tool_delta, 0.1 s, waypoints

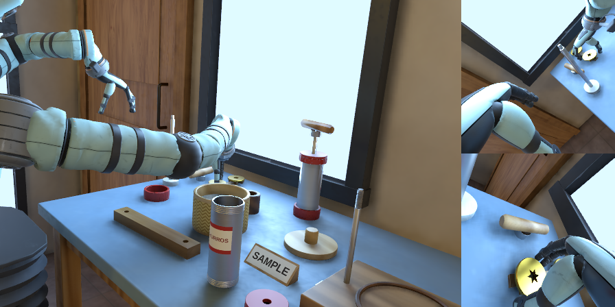R -16 368 1124, 0 100 0, 2 0 100, 59, tips 13 3 104, 18 75 105, 4 75 105. L -318 172 1132, 0 100 0, -72 0 -69, 81, tips 13 10 103, 18 -89 104, 3 -90 105. Base. Camera 387, 2 24 97, 100 -7 0

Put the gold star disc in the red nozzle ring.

R500501499500500500487t500507500i500493500m500493500 L501500500500500500500 B500500500
